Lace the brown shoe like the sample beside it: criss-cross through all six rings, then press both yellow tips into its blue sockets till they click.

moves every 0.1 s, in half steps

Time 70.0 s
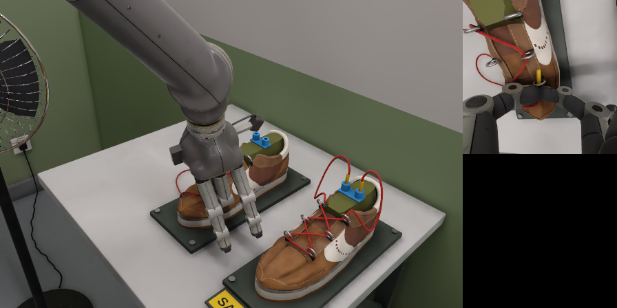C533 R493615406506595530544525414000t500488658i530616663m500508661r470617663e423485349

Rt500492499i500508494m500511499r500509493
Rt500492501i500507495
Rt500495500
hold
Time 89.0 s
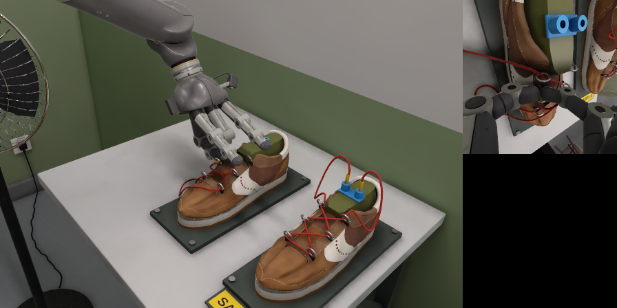C533 R496610426539584463544448427000t500487658i530625657m500510660r470621661e403509391

Rt500502499i500499501m500496498r500503497
Rt500504498i500496504m500496497r500501499
Rt500505498i500493506m500495497r500500499
Rt500505498m500494496r500499500
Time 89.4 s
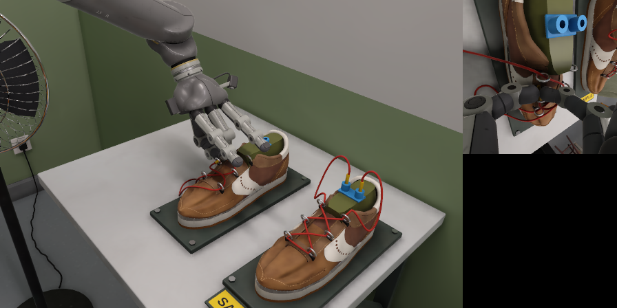C533 R496610426539584464544448427000t500487658i530620661m500509660r470618663e403509391

Ri500496503m500493496
R500500500t500505497i500496503m500492495r500501499
Rt500505497i500495504m500491495
R501498502507498500500t500506497i500494504r500503498
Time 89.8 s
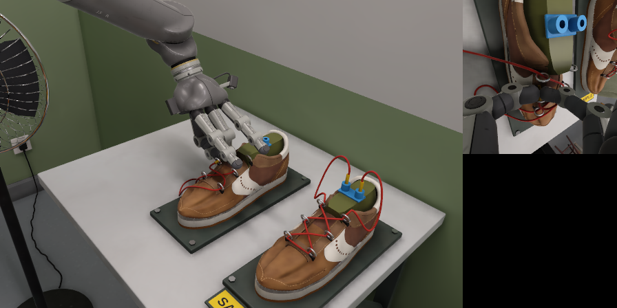C533 R496610426539585464544448427000t500488658i530615665m500509660r470613666e403509391

R504494502513496498500m500490494
R506490501522494496500t500507496i500497502m500489493r500502498
R506490501531492495500i500496503m500488493
R506490498534492495500t500508495i500494504m500487492r500499501
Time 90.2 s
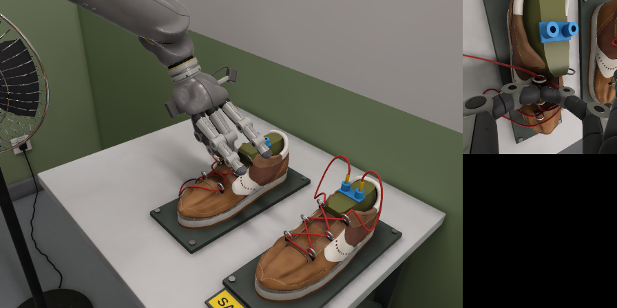C533 R498608427544588483547461420000t500488658i530610668m500509660r470612668e402501384

R506490498534490495500i500495503r500501499
R506492501531490492500m500486491
R503490500532488489500t500509495i500498501m500485491
R501486502530486490500t500509494r500503498
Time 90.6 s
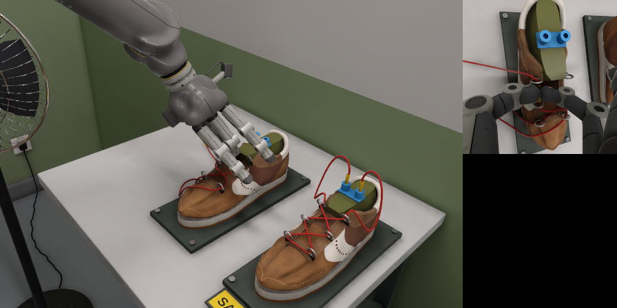C533 R499606428550587508552478417000t500488658i530606671m500509660r470609669e401492373

R506484501527486493500t500510494m500484490
R512484503517488500500
R519482509507488510500t500511493i500497502m500483489r500501499
R528482511497492520500i500496502m500482488r500499501
